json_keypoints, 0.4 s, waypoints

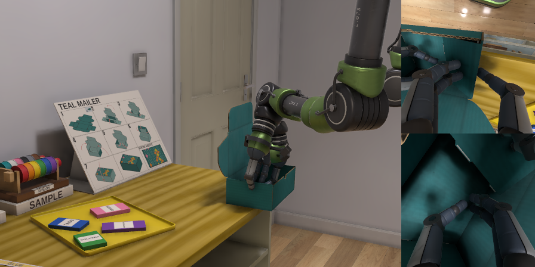R 483 -41 23, 23 51 -83, 49 68 55, 3, tips 0 -10 145, 12 10 146, -12 9 146. L 431 56 72, 18 -14 -97, -15 97 -17, 25, tips 0 23 142, 12 -22 144, -12 -16 143. Base. Camera -248 1217 478, 59 -79 -20, -80 -60 1
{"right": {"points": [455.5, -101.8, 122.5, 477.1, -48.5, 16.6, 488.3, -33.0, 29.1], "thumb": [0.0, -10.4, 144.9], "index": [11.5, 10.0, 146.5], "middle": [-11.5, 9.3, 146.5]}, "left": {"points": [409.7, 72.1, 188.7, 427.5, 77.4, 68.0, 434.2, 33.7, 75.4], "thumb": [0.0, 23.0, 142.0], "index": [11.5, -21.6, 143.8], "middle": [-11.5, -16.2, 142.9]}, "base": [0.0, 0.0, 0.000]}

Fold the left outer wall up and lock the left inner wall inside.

{"right": {"points": [454.5, -100.0, 110.6, 467.0, -58.7, -4.6, 493.9, -21.6, 24.4], "thumb": [0.0, -40.9, 151.0], "index": [11.5, 9.8, 146.2], "middle": [-11.5, 9.7, 146.2]}, "left": {"points": [411.8, 67.1, 184.1, 428.5, 76.6, 62.7, 436.3, 24.9, 71.3], "thumb": [0.0, 25.0, 144.1], "index": [11.5, -26.9, 145.9], "middle": [-11.5, -25.5, 145.7]}, "base": [0.0, -0.6, 0.000]}
